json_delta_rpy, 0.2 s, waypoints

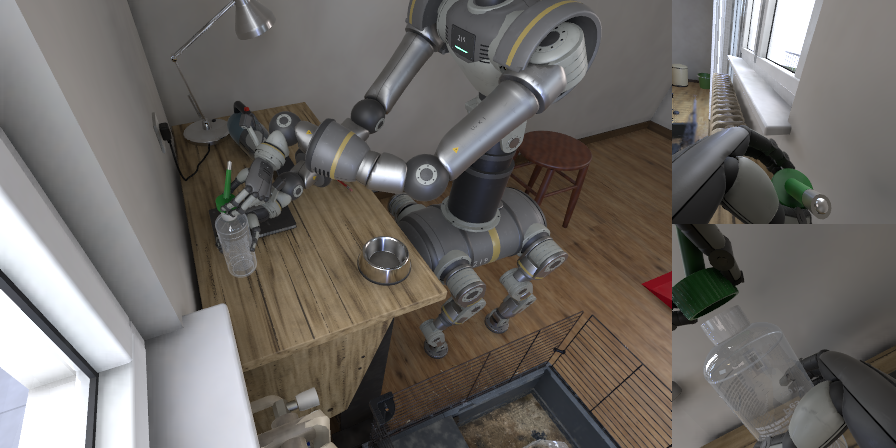R 809 111 825, 40 86 -31, 91 -42 0, 58, tips 13 5 104, 18 75 105, 4 76 105, -10 77 102, -23 76 91. L 806 107 949, 81 -8 -58, -9 -100 1, 34, tips 13 -11 104, 20 -57 105, 5 -58 105, -8 -35 47, -18 -35 43. Camera 819 747 1453, -27 -68 -69, -93 37 -1

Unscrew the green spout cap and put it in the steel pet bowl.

{"right": {"position": {"x": -0.1, "y": 0.5, "z": -0.3}, "rotation": {"roll": 0.1, "pitch": 0.0, "yaw": 0.0}, "grip": 0.54, "thumb": {"thumb_x": 2.5, "thumb_y": 52.9, "thumb_z": -19.9}, "index": {"index_x": -1.4, "index_y": -30.9, "index_z": -5.2}, "middle": {"middle_x": 0.7, "middle_y": -16.5, "middle_z": -2.4}, "ring": {"ring_x": 0.1, "ring_y": -10.3, "ring_z": -0.3}, "little": {"little_x": -0.4, "little_y": -0.6, "little_z": -0.2}}, "left": {"position": {"x": 0.7, "y": 1.1, "z": 12.0}, "rotation": {"roll": 0.0, "pitch": 0.0, "yaw": -3.5}, "grip": 0.24, "thumb": {"thumb_x": 1.7, "thumb_y": -23.0, "thumb_z": -4.2}, "index": {"index_x": -0.6, "index_y": 10.3, "index_z": -2.9}, "middle": {"middle_x": -0.3, "middle_y": 11.5, "middle_z": -4.0}, "ring": {"ring_x": -0.8, "ring_y": -0.8, "ring_z": -0.8}, "little": {"little_x": 0.3, "little_y": 0.0, "little_z": -0.1}}}
